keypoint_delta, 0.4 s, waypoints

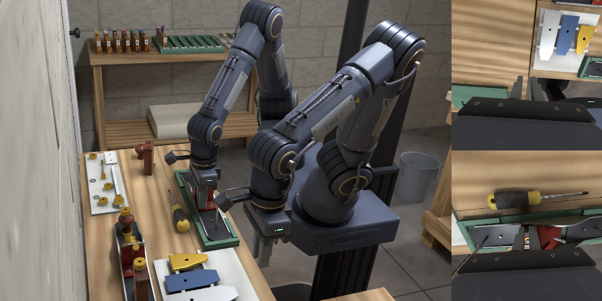R -25 710 1030, 0 100 2, -30 -2 95, 8. L 100 582 673, 0 100 0, -30 0 95, 17. Base. Camera 1612, 3 47 88, 100 -6 0

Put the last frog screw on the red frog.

R500502500505500486496500513 L500500500 B500500500
